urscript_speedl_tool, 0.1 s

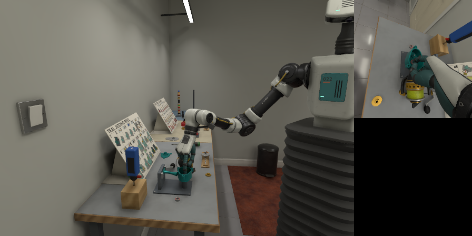R 54 412 886, 15 97 18, -60 23 -77, 0, tips 33 78 95, 29 110 121, 5 40 64, -10 37 59, -22 38 55. Base. Camera 1300, 0 21 98, 100 2 0

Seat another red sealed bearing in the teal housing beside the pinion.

speedl(in_tool([-0.002, 0.009, 0.009, 0.00, 0.00, 0.00]), a=5)
rq_move(255)
set_thumb([0.000, 0.000, 0.000])
set_index([0.000, 0.000, 0.000])
set_middle([0.000, 0.000, 0.000])
set_ring([0.000, 0.000, 0.000])
set_little([0.000, 0.000, 0.000])
set_base([0.000, 0.000, 0.00])
